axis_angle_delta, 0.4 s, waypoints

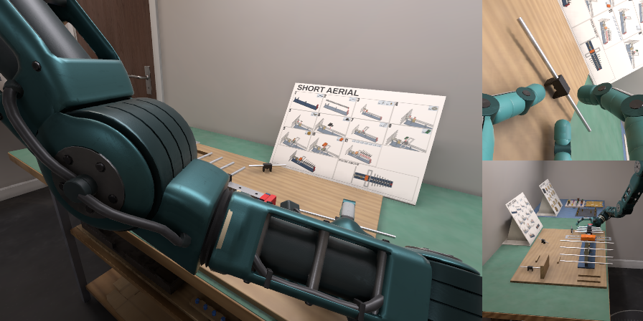R 463 -327 47, 95 13 -29, 27 -82 50, 39, tips 0 -29 153, 23 13 153, -24 14 153. Base. Camera 65 -361 315, 77 51 -38, 56 -82 5

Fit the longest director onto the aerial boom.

position: 0.2 0.0 1.3; rotation: -0.95 0.19 0.26 2.1; gripper: 3.8; thumb: 0.0 0.1 -0.1; index: 0.1 0.0 0.0; middle: 0.1 0.0 0.0
base: 0.0 0.0 0.0
